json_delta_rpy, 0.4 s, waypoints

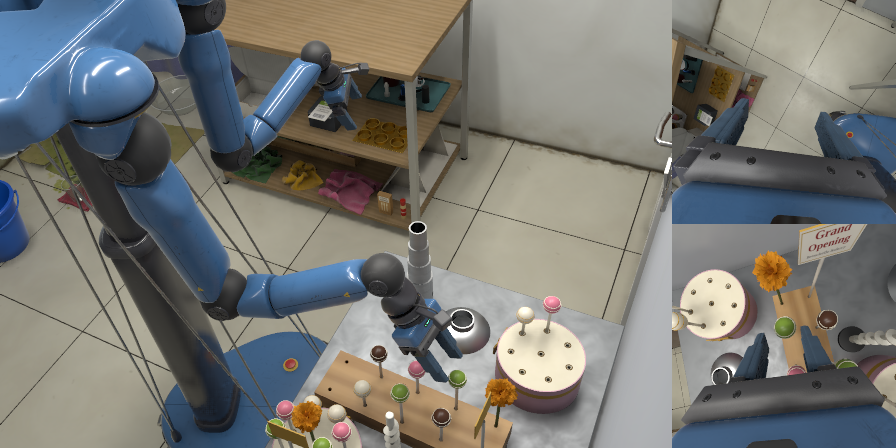R 555 -305 189, 48 -25 -84, -47 -88 0, 46. L 323 499 162, 30 23 -93, -8 -96 -27, 94. Base. Camera 537 -994 1290, -14 68 -72, 99 9 -11

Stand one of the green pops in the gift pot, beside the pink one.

{"right": {"position": {"x": 18.8, "y": -11.1, "z": -34.2}, "rotation": {"roll": -0.7, "pitch": -0.1, "yaw": 0.4}, "grip": 0.46}, "left": {"position": {"x": -0.2, "y": 0.1, "z": 0.1}}, "base": {"forward": 0.0, "left": -0.1, "turn_left": 0.0}}
